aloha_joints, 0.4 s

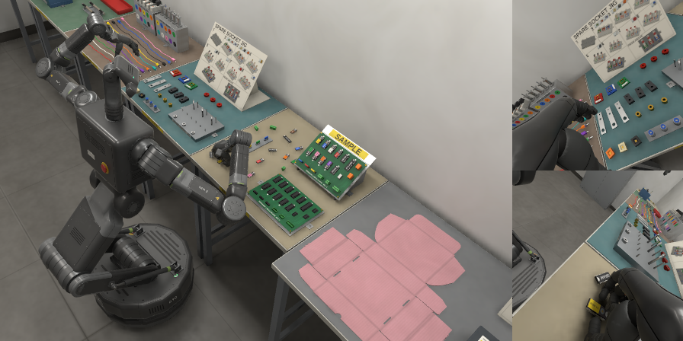R joints 42 54 -28 118 94 -86 -41, 380 -202 -5, 0 0 -100, 4 100 0, 16, tips 17 25 106, 17 69 107, 6 43 74, -10 40 66, -22 39 59. L joints 116 92 -66 116 93 -95 24, 359 432 237, 0 0 -100, -100 0 0, 96, tips 15 12 123, 21 -106 124, 4 -106 125, -13 -107 122, -28 -104 102. Torso joints 215. Base. Camera -560 -1250 1346, 53 47 -70, 70 -71 5
[2.025, 1.609, -1.150, 2.025, 1.628, -1.663, 0.423, 1.00, 0.015, 0.012, 0.123, 0.021, -0.106, 0.124, 0.004, -0.106, 0.125, -0.013, -0.107, 0.122, -0.028, -0.104, 0.102, 0.726, 0.949, -0.484, 2.059, 1.647, -1.496, -0.715, 0.17, 0.017, 0.025, 0.106, 0.017, 0.069, 0.107, 0.006, 0.043, 0.074, -0.010, 0.040, 0.066, -0.022, 0.039, 0.059, 0.215, 0.000, 0.000, 0.000]

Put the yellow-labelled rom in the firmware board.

[2.025, 1.609, -1.150, 2.024, 1.629, -1.664, 0.423, 1.00, 0.015, 0.012, 0.123, 0.021, -0.106, 0.124, 0.004, -0.106, 0.125, -0.013, -0.107, 0.122, -0.028, -0.104, 0.102, 0.741, 0.949, -0.481, 2.061, 1.656, -1.510, -0.704, 0.09, 0.018, 0.030, 0.106, 0.018, 0.064, 0.108, 0.006, 0.044, 0.075, -0.010, 0.040, 0.065, -0.021, 0.038, 0.059, 0.214, 0.000, 0.000, 0.000]
